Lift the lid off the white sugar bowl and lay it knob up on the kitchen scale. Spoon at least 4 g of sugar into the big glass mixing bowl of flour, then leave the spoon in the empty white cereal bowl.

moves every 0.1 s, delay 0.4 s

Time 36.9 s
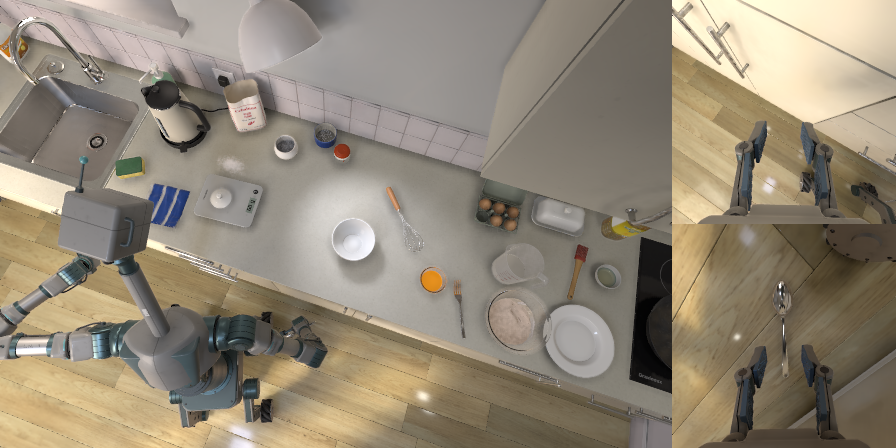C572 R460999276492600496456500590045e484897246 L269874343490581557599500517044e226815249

R518513508502500495500
R522516509502500494496
R524517510503500494500
R522517509503500495500
R518516508502500496500
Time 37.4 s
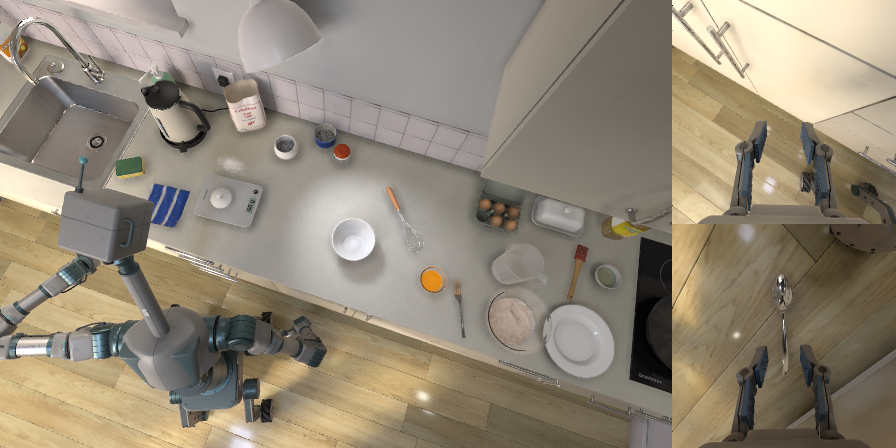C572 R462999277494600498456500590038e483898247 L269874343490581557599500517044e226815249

R513514506501500497500
R509512503501500498500
R505511502
R503509501
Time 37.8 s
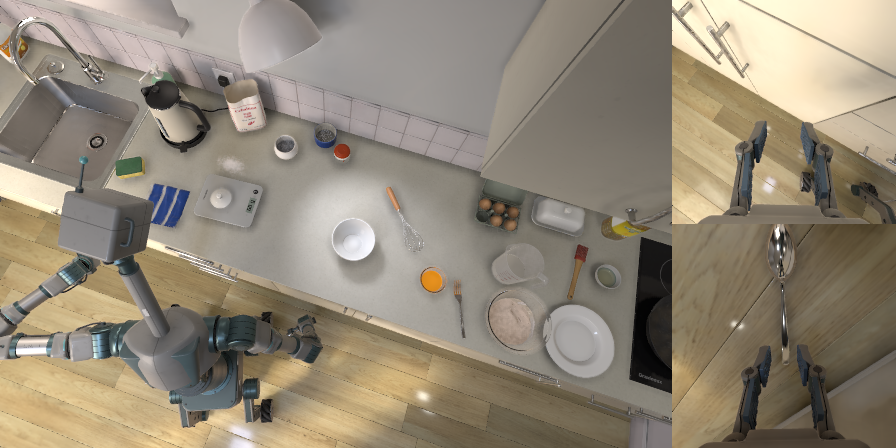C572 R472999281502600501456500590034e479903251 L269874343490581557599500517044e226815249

R502506501
hold
hold
hold
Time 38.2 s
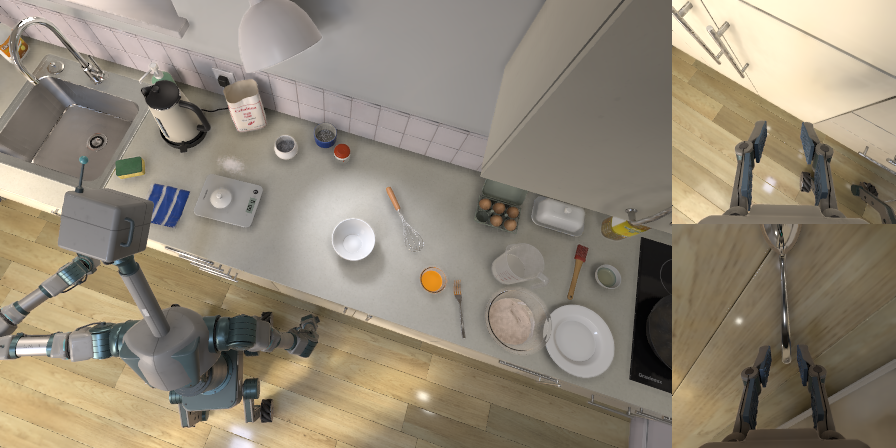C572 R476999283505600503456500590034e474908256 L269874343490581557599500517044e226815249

R500499500500500500466
hold
hold
hold
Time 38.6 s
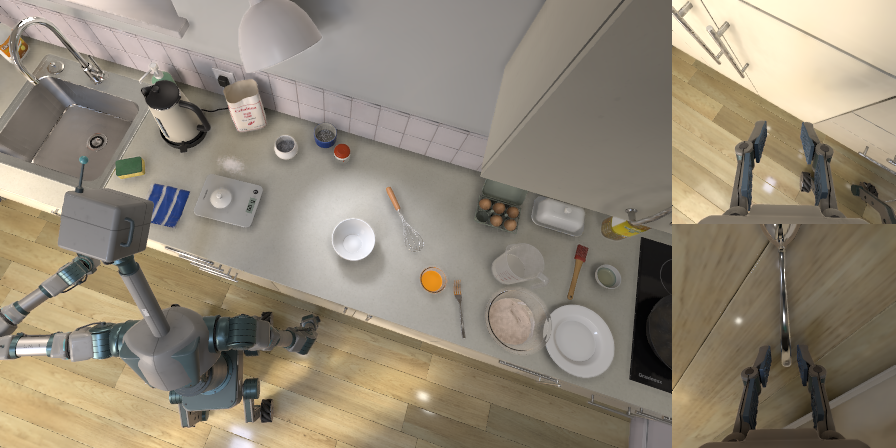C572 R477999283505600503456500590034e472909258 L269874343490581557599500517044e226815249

hold
hold
hold
hold
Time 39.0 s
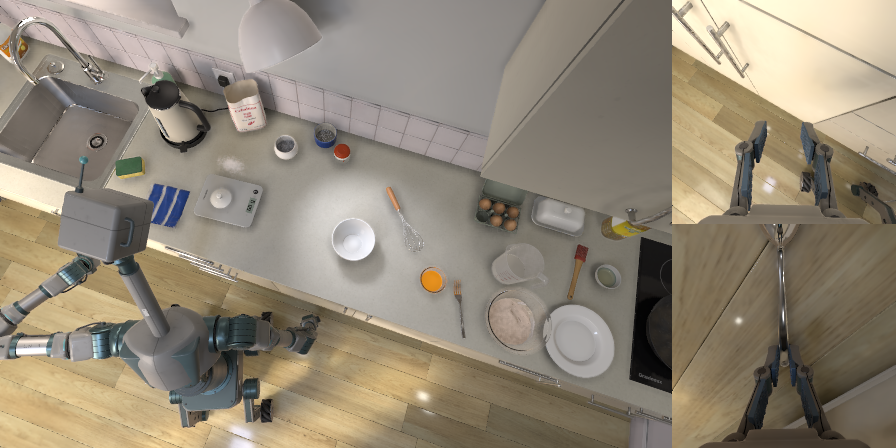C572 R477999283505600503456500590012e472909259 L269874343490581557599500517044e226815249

R499494499
R499488499
R500480498
R499473497
R498466495
R497462493
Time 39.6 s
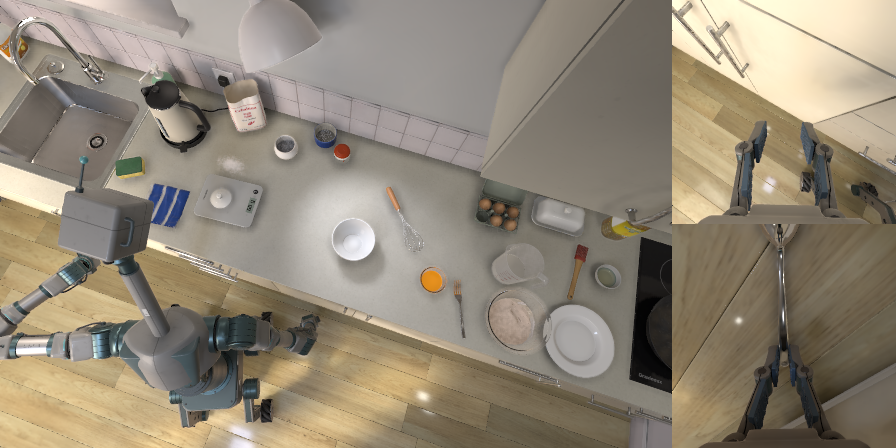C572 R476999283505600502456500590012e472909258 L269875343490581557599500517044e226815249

R497461492
R497463493
R497468494
R498477495
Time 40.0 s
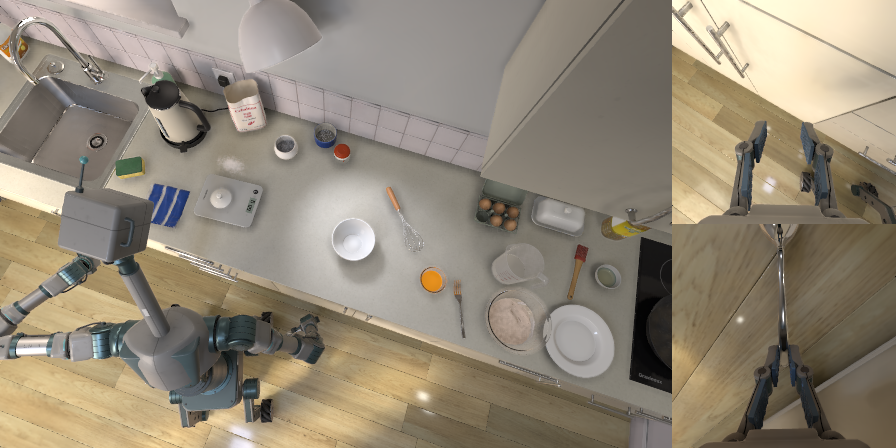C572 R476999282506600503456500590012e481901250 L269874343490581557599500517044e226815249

R499487496
hold
hold
hold
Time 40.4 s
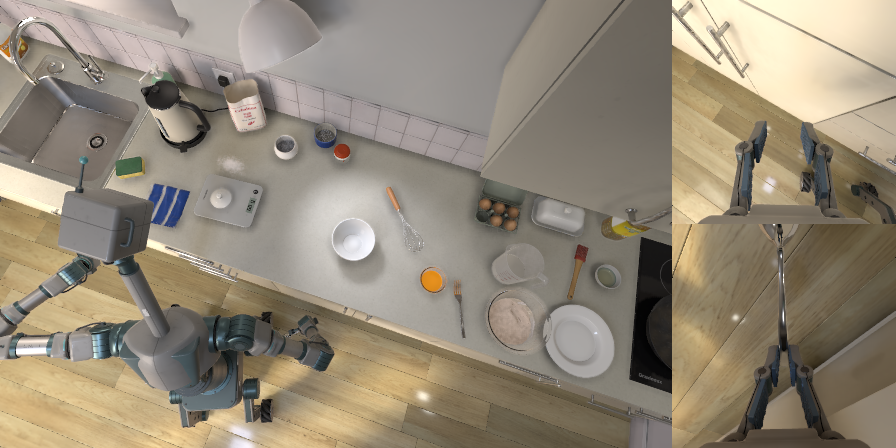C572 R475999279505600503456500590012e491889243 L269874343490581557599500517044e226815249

hold
hold
R501499500
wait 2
R500499500
hold
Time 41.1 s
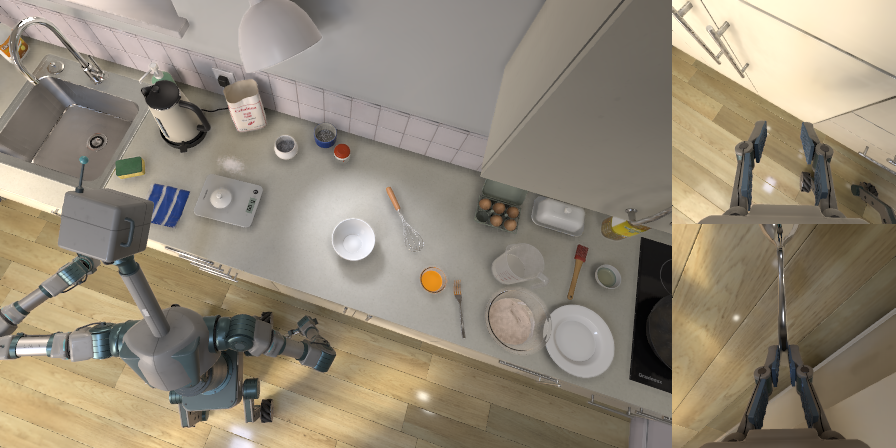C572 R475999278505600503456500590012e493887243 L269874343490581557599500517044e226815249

hold
R500498501 L500497499
R500495501e499498500 L500494499e498504502
R500492502e499495500 L500491499e497504501
R500489502501500500500e500492501 L500487498501500500500e497503501
R500486501e500488501 L500485498e496503501
R500482501e500485500 L499482498e496502502
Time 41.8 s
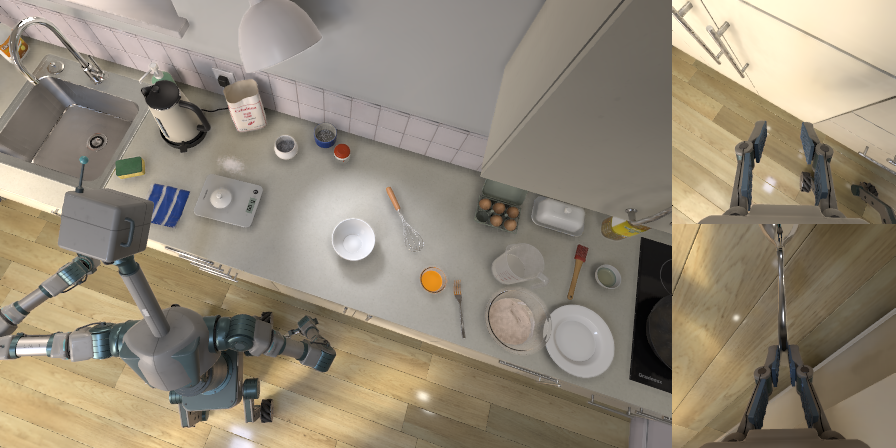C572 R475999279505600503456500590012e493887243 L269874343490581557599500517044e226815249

R500479500e500483500 L499479498e496502503
R499477500e501480500 L500477499500500500500e496503503
R500474500e502478500 L500473499e497504503
R500471500e504476499 L499471498e497506503
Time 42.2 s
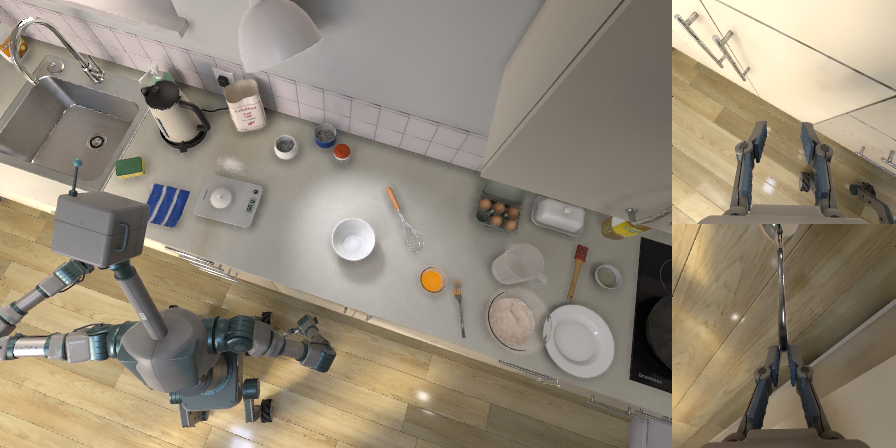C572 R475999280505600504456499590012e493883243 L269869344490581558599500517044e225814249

R499475500500500501500e502479499 L499475498e498507503
R500477500e501480499 L499477499e499506504
R500479499e500481500 L499479498e500505504
R500478500e500481500 L500477499501500500500e501503504
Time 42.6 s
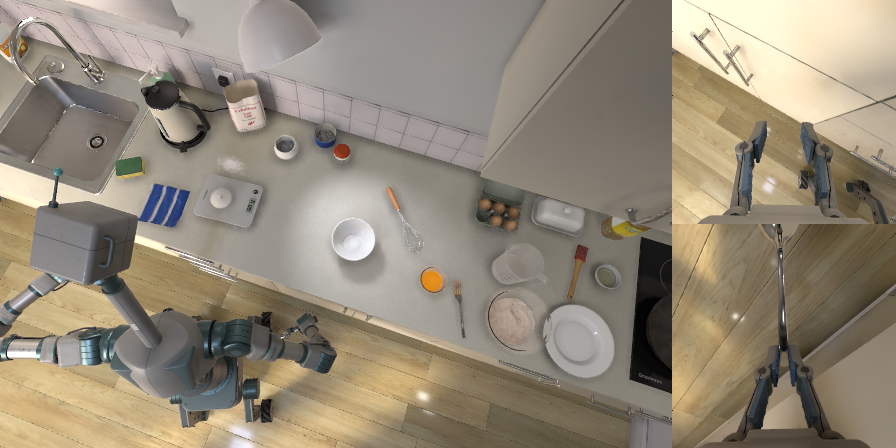C572 R475996281505600504456499590012e494874242 L269859344490581558599500517044e224813249

R500478500e500481499 L500479498e502501504
R500479499500500500500e500481499 L499480498e502499504
R500480499e499482499 L499480499e502497504
R500479499e500481499 L500479499e503495504
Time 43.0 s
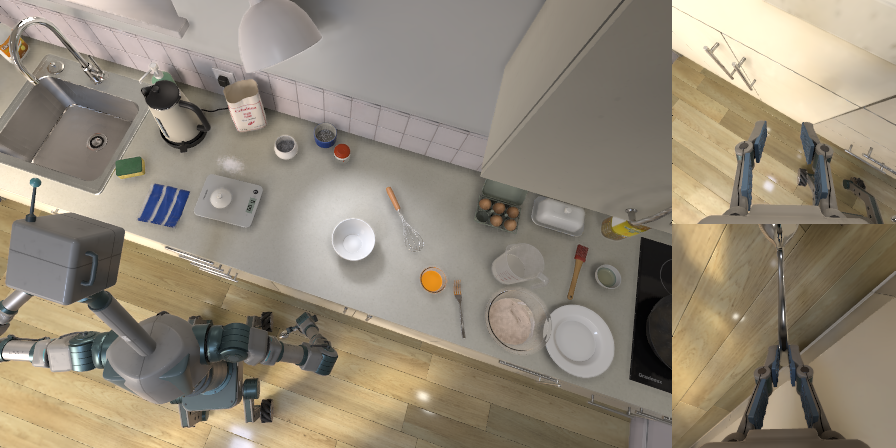C572 R475986281505600504456499590012e494864241 L269849343490581558599500517044e224813250

R500478499e500481500 L500478498e503494504
R501479499e500481500 L500479498e503492503
R500480500e499482500 L499480499e503490503
R499480499e499482499 L500480499e503490503
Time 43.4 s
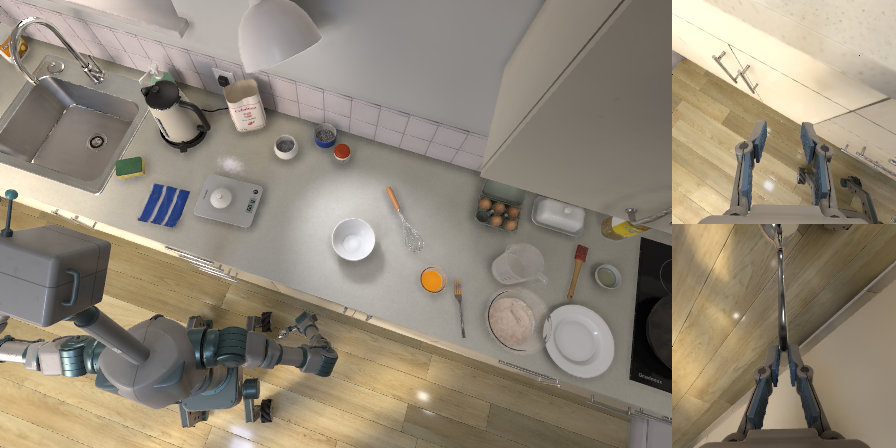C572 R475977281505600504456498590012e494856240 L269840343490580559599500517044e224812250

R500479499e499482499 L500480499e503489503
R500479499e499481500 L500479499e503488503
R500477499e500480500 L500478499e503487503
R500477499e500480500 L500478499499499500500e503486503
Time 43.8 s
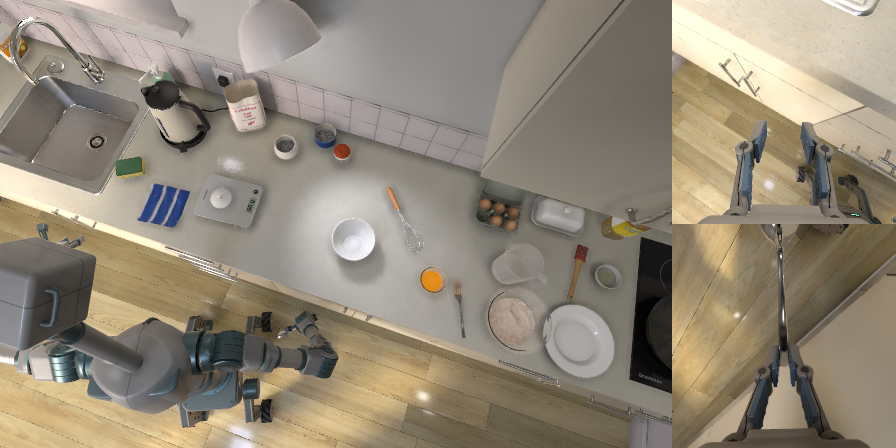C572 R475969281505600504456498590012e494848240 L269831343490580559599500517044e225807251

R500477499e500480500 L500477499e503485502
R500478499e499480500 L499477499500500500500e503484501
R500478498e500480500 L500478498e503485500
R500478499e499481500 L500479499e502485501
